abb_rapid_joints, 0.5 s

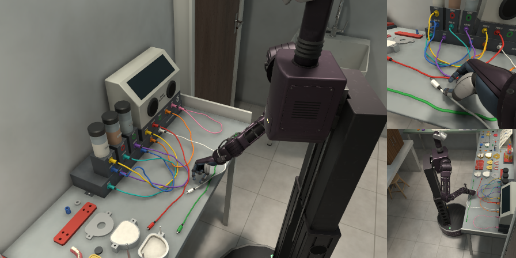R joints -18 31 -34 103 -29 -34 107, 331 -115 42, 27 49 -83, 88 -48 0, 8, tips 12 25 104, 13 55 105, 5 36 62, -8 33 54, -18 32 50. Torso joints 902. Base. Camera 279 785 1012, 6 -78 -62, -100 -8 0
MoveAbsJ [-18.5,30.8,-34.4,103.3,-29.4,-34.0,107.4], vmax, fine, tool0;
g_MoveTo 8.4;
Set_thumb [12.2,24.5,104.1];
Set_index [12.7,54.7,105.1];
Set_middle [4.9,36.4,61.8];
Set_ring [-8.0,33.4,54.3];
Set_little [-17.9,32.4,49.7];
Set_torso [902.1];
Set_base [0.0,0.0,0.0];

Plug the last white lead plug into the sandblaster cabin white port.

MoveAbsJ [-20.3,27.6,-31.8,102.4,-32.9,-31.9,110.1], vmax, fine, tool0;
g_MoveTo 9.9;
Set_thumb [12.0,23.6,104.1];
Set_index [12.4,54.8,105.1];
Set_middle [4.7,36.6,62.4];
Set_ring [-8.1,33.3,54.7];
Set_little [-17.7,32.5,50.1];
Set_base [0.2,0.0,0.0];
